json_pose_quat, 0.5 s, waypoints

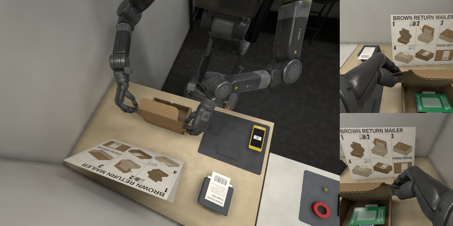R 630 -170 965, 10 57 -82, 98 -18 0, 1, tips 15 36 125, 21 50 125, 4 53 126, -13 58 122, -28 54 109. L 591 86 964, 26 -51 -82, -89 -46 0, 3, tips 15 -34 125, 21 -52 126, 4 -54 126, -12 -57 121, -28 -54 109. Base. Camera 764 217 1637, -27 -31 -91, -50 86 -14
{"right": {"position": [0.630, -0.170, 0.965], "rotation": [0.195, -0.731, -0.611, -0.232], "gripper": 0.001, "thumb": [0.015, 0.036, 0.125], "index": [0.021, 0.050, 0.125], "middle": [0.004, 0.053, 0.126], "ring": [-0.013, 0.058, 0.122], "little": [-0.028, 0.054, 0.109]}, "left": {"position": [0.591, 0.086, 0.964], "rotation": [0.158, 0.814, -0.497, 0.257], "gripper": 0.003, "thumb": [0.015, -0.034, 0.125], "index": [0.021, -0.052, 0.126], "middle": [0.004, -0.054, 0.126], "ring": [-0.012, -0.057, 0.121], "little": [-0.028, -0.054, 0.109]}, "base": [0.000, 0.000, 0.000]}

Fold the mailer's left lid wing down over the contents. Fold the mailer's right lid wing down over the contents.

{"right": {"position": [0.621, -0.169, 0.964], "rotation": [0.154, -0.823, -0.481, -0.259], "gripper": 0.000, "thumb": [0.018, 0.062, 0.112], "index": [0.019, 0.035, 0.119], "middle": [0.004, 0.045, 0.121], "ring": [-0.012, 0.052, 0.120], "little": [-0.027, 0.050, 0.109]}, "left": {"position": [0.582, 0.082, 0.963], "rotation": [0.113, 0.884, -0.356, 0.279], "gripper": 0.000, "thumb": [0.019, -0.064, 0.113], "index": [0.020, -0.038, 0.119], "middle": [0.004, -0.046, 0.121], "ring": [-0.012, -0.054, 0.120], "little": [-0.028, -0.050, 0.109]}}
